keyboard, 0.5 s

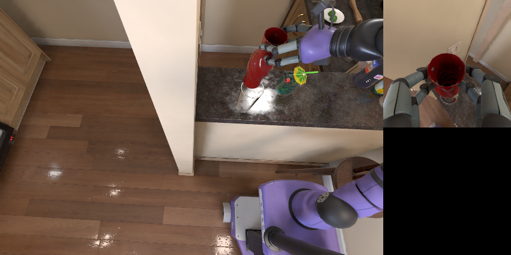R 223 408 401, -58 61 54, 68 0 73, 50, tips 18 -33 146, 18 32 147, -18 28 146, -18 -28 146. Camera 765, 0 93 37, 100 0 0

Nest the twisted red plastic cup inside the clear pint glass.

> d10 f10 s1 e1 x15
